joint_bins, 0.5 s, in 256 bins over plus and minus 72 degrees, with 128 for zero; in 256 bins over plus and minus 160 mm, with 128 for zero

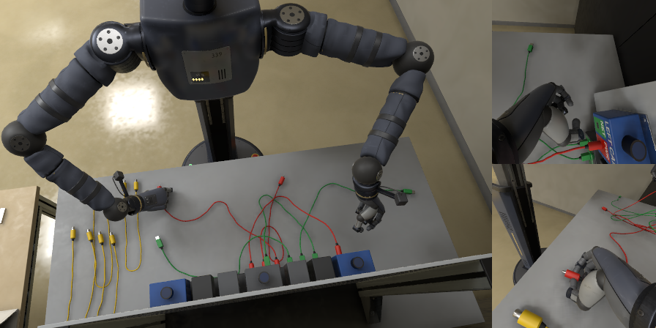R joints 64 56 -117 93 129 -48 -80, 287 -241 -2, -42 -2 -91, -6 100 0, 3, tips 17 34 106, 18 58 108, 6 45 62, -10 43 56, -22 42 51. L joints 86 69 -108 105 -126 58 -11, 568 386 184, 63 -38 -67, 12 -81 57, 16, tips 17 -25 107, 17 -69 108, 6 -44 74, -10 -41 66, -22 -39 59. Torso joints 854. Base. Camera 709 10 1108, -40 7 -91, 15 99 1

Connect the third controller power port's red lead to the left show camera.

128 128 128 128 128 128 128 40 128 117 130 126 143 131 128 127 130 128 128 130 128 127 130 116 142 127 127 116 126 154 44 128 128 128 128 128 128 128 128 128 128 128 128 128 128 128 128 128 128 128
